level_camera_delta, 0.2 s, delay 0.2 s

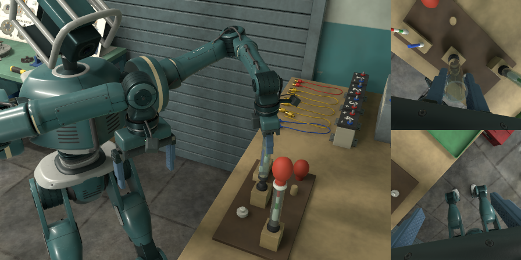R -108 560 681, 0 100 0, -85 0 -53, 110. L 218 670 940, 13 99 0, 4 0 -100, 29. Base. Camera 900, 0 55 84, 100 0 0

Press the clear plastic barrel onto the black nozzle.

R500500500 L501510501500500500471 B500500500
